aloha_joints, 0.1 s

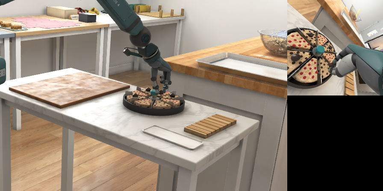R joints 41 55 80 8 -12, 590 -444 87, -7 -11 -99, 86 -52 0, 8, tips 15 31 124, 16 63 125, 6 44 68. Torso joints 670. Base. Camera -882 -834 534, 91 28 -30, 32 -94 8
[0.709, 0.959, 1.390, 0.138, -0.207, 0.08, 0.015, 0.031, 0.124, 0.016, 0.063, 0.125, 0.006, 0.044, 0.068, 0.670, 0.000, 0.000, 0.000]

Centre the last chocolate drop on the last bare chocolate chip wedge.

[0.708, 0.969, 1.390, 0.128, -0.205, 0.05, 0.015, 0.033, 0.124, 0.016, 0.060, 0.124, 0.006, 0.044, 0.068, 0.669, 0.000, 0.000, 0.000]
